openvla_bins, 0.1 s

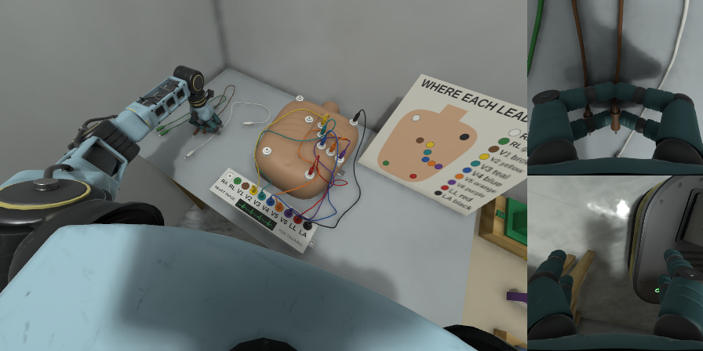R 240 663 699, -2 51 86, -96 -25 13, 112, tips 19 -66 131, 19 66 131, -19 66 131, -19 -66 131. L -227 -194 756, 1 45 89, 93 32 -17, 0, tips 19 5 108, 19 -6 108, -19 -10 107, -19 11 107. Base. Head 20 62. Camera 1357, 0 -47 -88

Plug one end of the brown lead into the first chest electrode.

128 128 128 128 128 128 255 128 128 128 128 128 128 128 128 128 128 128 128 129 120 121 130 129 128 0 128 128 128 128 128 128 128 128 128 128 128 128 128 128 128 128 128
